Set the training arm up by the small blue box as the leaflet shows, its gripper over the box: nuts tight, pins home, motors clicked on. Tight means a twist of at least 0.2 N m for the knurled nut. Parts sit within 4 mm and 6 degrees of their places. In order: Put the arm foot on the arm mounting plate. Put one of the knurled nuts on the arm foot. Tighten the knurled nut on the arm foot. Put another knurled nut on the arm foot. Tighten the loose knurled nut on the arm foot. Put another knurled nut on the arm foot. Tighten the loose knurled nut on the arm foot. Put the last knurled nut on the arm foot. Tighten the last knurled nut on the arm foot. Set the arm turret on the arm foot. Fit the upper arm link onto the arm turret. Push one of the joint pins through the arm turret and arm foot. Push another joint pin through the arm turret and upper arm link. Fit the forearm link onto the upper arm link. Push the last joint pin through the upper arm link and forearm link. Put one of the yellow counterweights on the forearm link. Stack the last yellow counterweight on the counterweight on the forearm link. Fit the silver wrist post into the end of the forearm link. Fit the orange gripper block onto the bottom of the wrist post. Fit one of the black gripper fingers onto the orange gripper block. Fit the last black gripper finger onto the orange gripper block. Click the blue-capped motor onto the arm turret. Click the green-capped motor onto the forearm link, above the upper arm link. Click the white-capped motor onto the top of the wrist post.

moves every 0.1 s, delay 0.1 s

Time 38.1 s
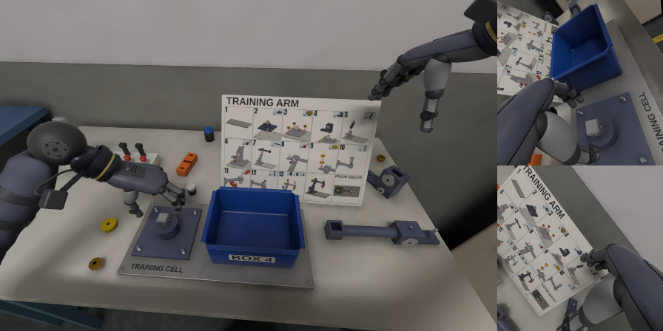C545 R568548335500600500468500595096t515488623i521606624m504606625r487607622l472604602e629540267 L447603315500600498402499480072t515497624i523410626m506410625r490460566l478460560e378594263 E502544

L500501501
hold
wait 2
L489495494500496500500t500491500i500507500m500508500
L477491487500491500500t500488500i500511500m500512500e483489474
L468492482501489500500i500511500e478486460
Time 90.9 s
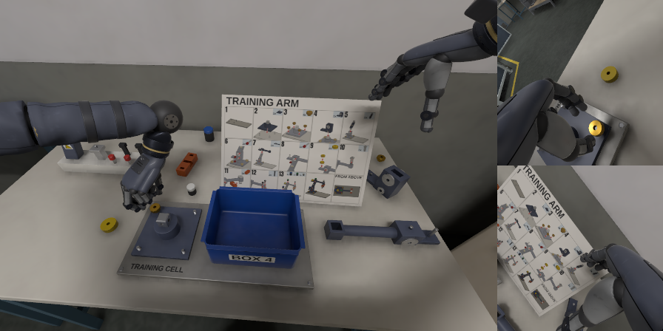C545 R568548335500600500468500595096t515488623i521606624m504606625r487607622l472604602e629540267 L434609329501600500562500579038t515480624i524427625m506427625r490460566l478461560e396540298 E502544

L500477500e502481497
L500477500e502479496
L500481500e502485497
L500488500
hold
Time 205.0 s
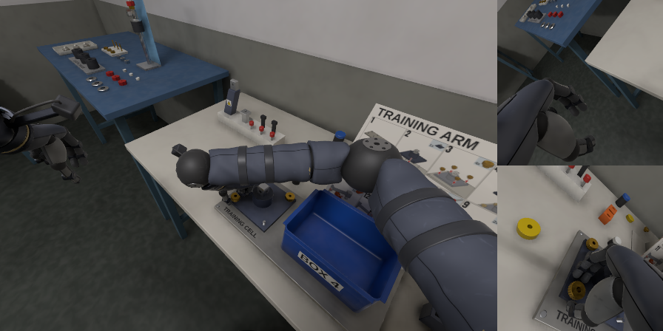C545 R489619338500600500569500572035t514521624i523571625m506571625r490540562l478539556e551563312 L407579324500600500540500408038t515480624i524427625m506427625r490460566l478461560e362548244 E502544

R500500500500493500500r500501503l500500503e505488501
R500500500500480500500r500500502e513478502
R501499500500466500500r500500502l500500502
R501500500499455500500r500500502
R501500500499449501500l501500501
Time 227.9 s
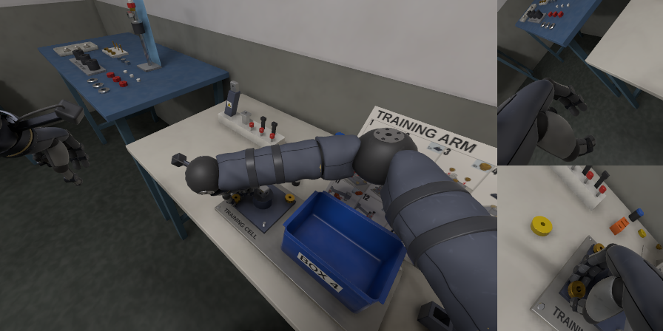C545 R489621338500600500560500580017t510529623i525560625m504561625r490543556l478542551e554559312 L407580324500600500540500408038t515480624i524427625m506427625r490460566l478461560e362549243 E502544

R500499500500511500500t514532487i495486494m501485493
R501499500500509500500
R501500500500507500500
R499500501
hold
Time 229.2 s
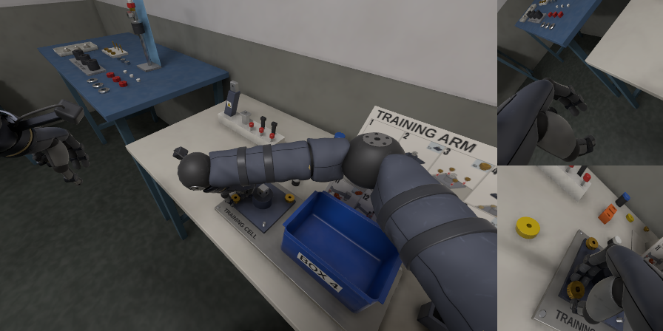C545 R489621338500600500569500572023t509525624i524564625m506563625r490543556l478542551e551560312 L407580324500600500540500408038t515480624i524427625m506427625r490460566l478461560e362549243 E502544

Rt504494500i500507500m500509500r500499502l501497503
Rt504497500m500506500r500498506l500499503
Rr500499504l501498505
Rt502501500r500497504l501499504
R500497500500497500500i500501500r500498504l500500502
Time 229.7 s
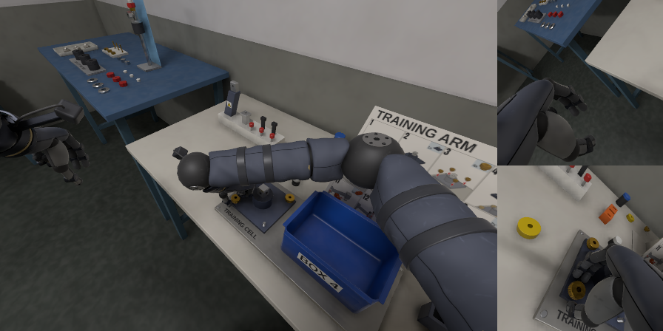C545 R489621338500600500569500572035t514521624i523571625m506572625r490541561l478540555e550560312 L407580324500600500540500408038t515480624i524427625m506427625r490460566l478461560e362549243 E502544

R500493500500488500500l500500502
R501492500500478500500e517486502
R501498500500471500500r500501501l501499503e524487501 Le501501500
R500503500500469500500r500501501l501500502
R500505499500472500500r500501501
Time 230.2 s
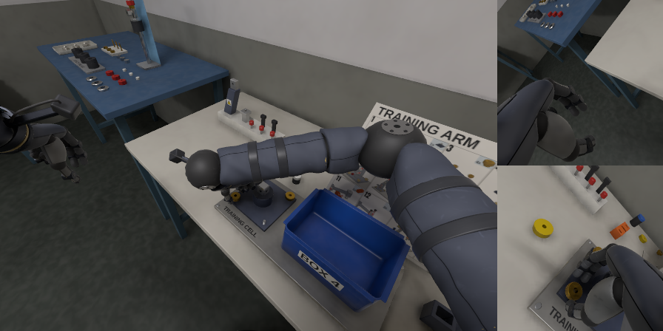C545 R489618338500600500539500592035t515521624i523572625m506572625r490539565l479539559e560554312 L407579324500600500540500408038t515480624i524427625m506427625r490460566l478461560e362548243 E502544

R501507499500479500500t500504500i500495500m500496500
R500503500500490501500r500500501
Ri500495500m500496500
R500500500500500500500t500503500i500495500m500496500
Rt500503500i500495500m500496500
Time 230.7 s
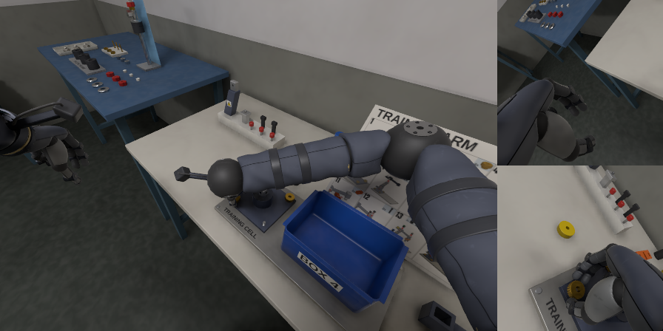C545 R489620338500600500515500599026t515525624i523566625m506567625r490540566l479539560e565555312 L407580324500600500540500408038t515480624i524427625m506427625r490460566l478461560e362549243 E502544

Rt500500501i500495500m500496500
Rt500498500i500495500m500496500
Ri500499500m500496500
Rm500495500
Rt501506499i500496499m500499499
Rt502519496i499490497m500494497r500501498l500500498
Rt502526493i498487496m500490495r500500497
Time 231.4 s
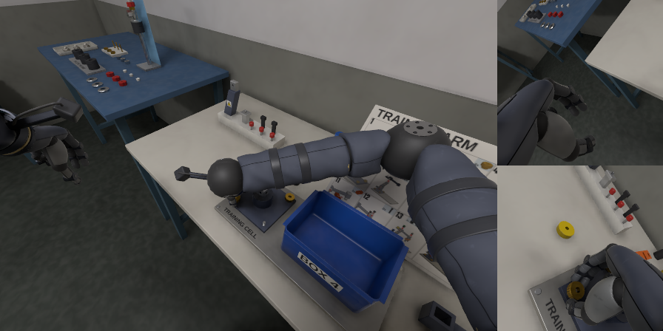C545 R489620338500600500515500599022t515525624i524561626m506562625r490540566l479539560e565555312 L407580324500600500540500408038t515480624i524427625m506427625r490460566l478461560e362549243 E502544

Rl501500497
Ri497486495m499489495r500500497
Rt502527491i497484494m499487494r500500497l501501498
Rr500500497l500500498
R500499500500501500500t502524492i498486495m500490495r500500497l500500498
R500499500500504500500m500490496r500500497l500500498
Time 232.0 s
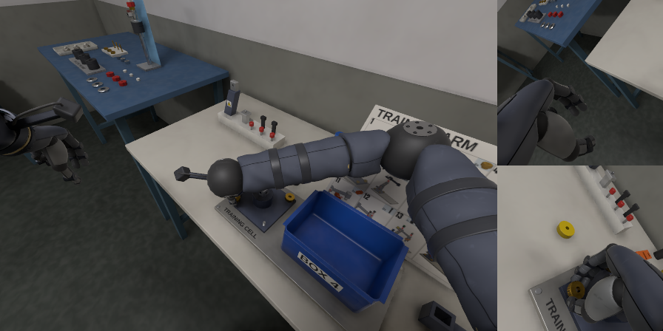C545 R489620338500600500516500599019t515527624i523561626m506561625r490540561l479540555e564555312 L407580324500600500540500408038t515480624i524427625m506427625r490460566l478461560e362549243 E502544

R500500500500506500500l500501498
R500500500500509500500r500501498l500501498
R500500500500511500500e490498501
R500500500500511500500
R500500500500511500500m499489495r499501499l500501499
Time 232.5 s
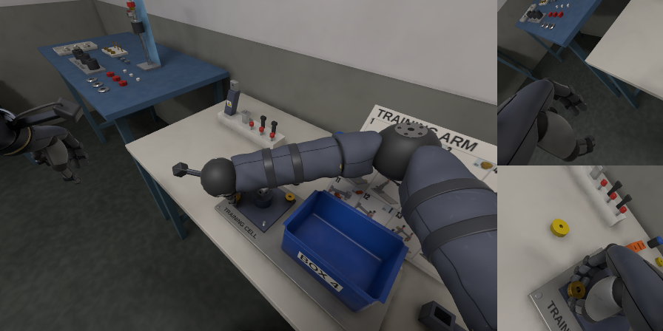C545 R489620338500600500530500595018t513527624i524560625m507562625r490541558l479541552e560555313 L407579324500600500540500408038t515480624i524427625m506427625r490460566l478461560e362549243 E502544

R501500499500511500500t506527491i497486495m499487494
R501500499500511500500t508530489i497485494m499485493l500501499
R501500500500511500500t509533487i497483493m499483492r500501499
R501500499500511500500t511533487
R501499499500511500500r500501499
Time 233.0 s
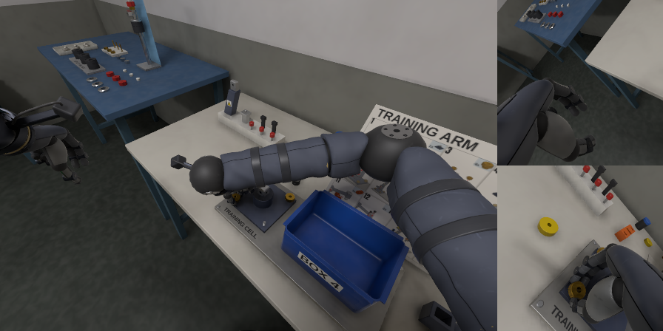C545 R489620338500600500551500586017t510528624i526558625m507562625r490542556l478542551e556557313 L407579324500600500540500408038t515480624i524427625m506427625r490460566l478461560e362549243 E502544

R501499500500511500500t512533487r500501499
R500500500500512500500
R500499499500511500500t515533487
R501499499500509500500
R501500499500507500500t517532487m498482491
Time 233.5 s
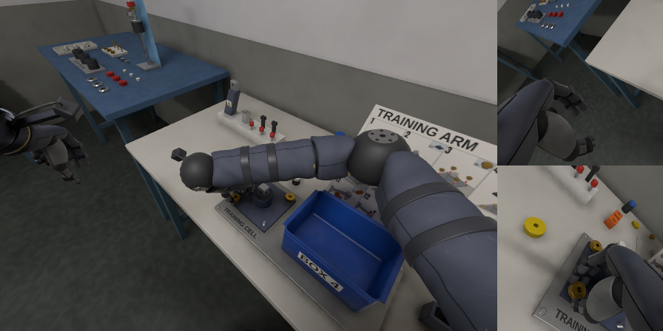C545 R489620338500600500565500576016t508529623i526557625m507563626r490543556l478542551e551559312 L407579323500600500540500408038t515480624i524427625m506427625r490460566l478461560e362549243 E502544

Rt518533486
R501499499499502500500
Rt519532486i494483493
R500499501500501500500
Rt512520494i496489496m500490496
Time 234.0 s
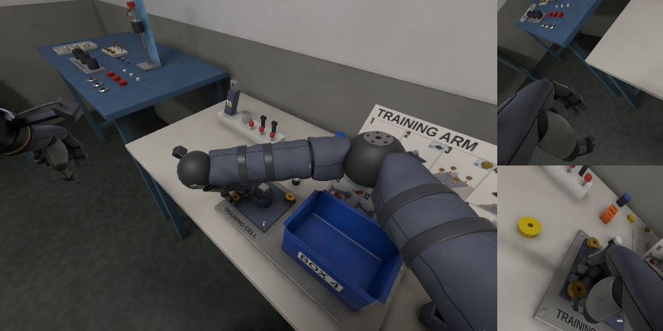C545 R489620338500600500568500573016t509529623i526559625m505561625r490543556l478542551e551560312 L407579324500600500540500408038t515480624i524427625m506427625r490460566l478461560e362549243 E502544

Rt502504499i500498499m500498499
Rt499499500i501501500m500501500
Rt500498500i500502500m500502500
Rt501497500i500504500m500503500
Rt502495500i501509500m500506500r500499501l500499501
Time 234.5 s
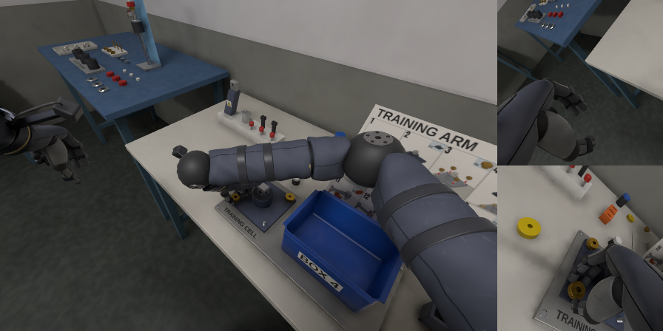C545 R489620338500600500569500572022t508526624i527561625m505564625r490543556l478542551e551560312 L407579324500600500540500408038t515480624i524427625m506427625r490460566l478461560e362549243 E502544

Rt505493500i499511500m501509500r500499502l500500503
Rt505496501i498509500m501506500r500498506l500498505
Rt504499501i497504500m501503500r500499504l500499503
Rr500498504l501498505
R500498499500496500500t502502500m501500500r500498503
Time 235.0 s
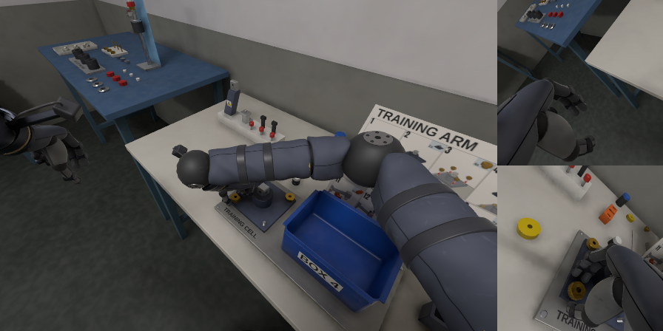C545 R489620338500600500569500572036t514521625i525572625m506572625r490540561l478540556e551560312 L407579324500600500540500408038t515480624i524427625m506427625r490460566l478461560e362549243 E502544

R500494499500488500500t501501500i499500500r500499503l501499503
R501492500500479500500r500500502l500500502e518487501
R501497501500471500500r500500502e522485501
R501504500500468500500r500500502
R500506500500472500500r500501501
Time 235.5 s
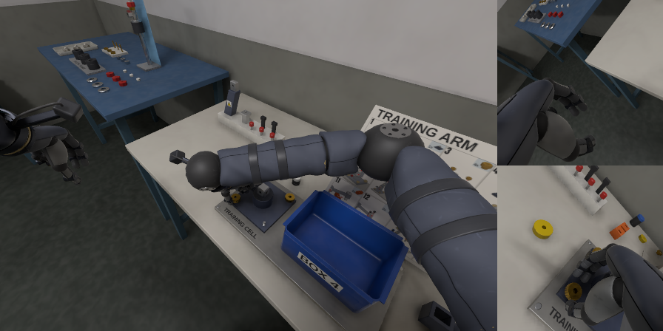C545 R489618338501600500539500592035t515522624i524572625m506572625r490539565l478539560e560554313 L407579324500600500540500408038t515480624i524427625m506427625r490460566l478461560e362549244 E502544

R500504500500480500500t500505500i500495500m500495500r500501501
R500502499500490501500
R500501499500497501500t500505500i500495500m500495500
Rt501500500i500495500m500495500
Rt500499500i500495500m500495500
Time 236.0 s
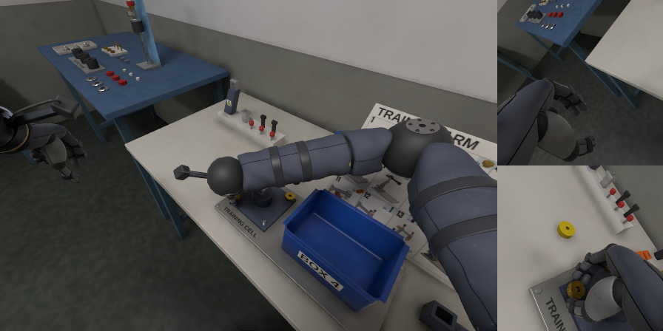C545 R489619338500600500515500599026t515526625i524567625m506566625r490540566l478539560e565554312 L407579324500600500540500408038t515480624i524427625m506427625r490460566l478461560e362548244 E502544

R501500501i500495500m500495500
Ri500495500m500500499
Ri500494500
Rt501511498i499496499m500495498r500500499l501500499
Rt502524493i498490496m499488496r500500497l501500497
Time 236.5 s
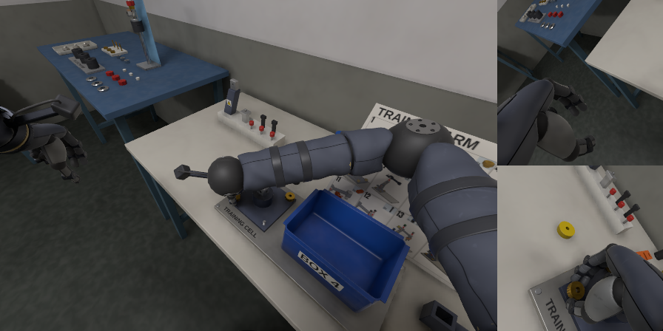C545 R489619338500600500515500599023t515524625i524561626m506564625r490540566l478539560e565554312 L407579324500600500540500408038t515480624i524427625m506427625r490460566l478461560e362548244 E502544

Rt502525492i498490495m499488496
Rt502523493i498489496r500500497
Rt502524493i498488496m500489496r500500497l501500498
Rl501500498
Rt501524492r500500497l501500498
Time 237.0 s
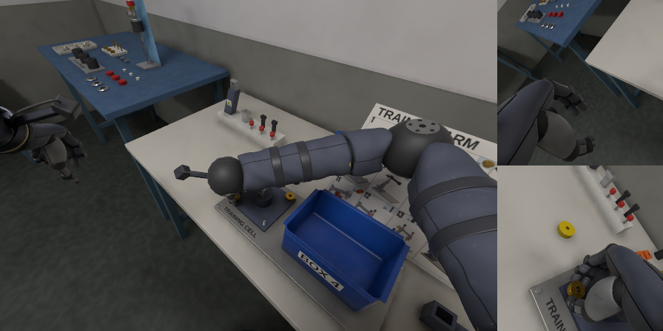C545 R489619338500600500515500599019t516527624i524561625m506562625r490540561l479539556e565554312 L407579324500600500540500408038t515480624i524427625m506427625r490460566l478461560e362548244 E502544

Rt501525491i498487495m499488495r500500497l500500498
R500500500500501500500l500500498
R500500500500504500500t501526491m499487494r500501497l500500498
R500500500500507500500i497487495l500501498
R500500500500509500500
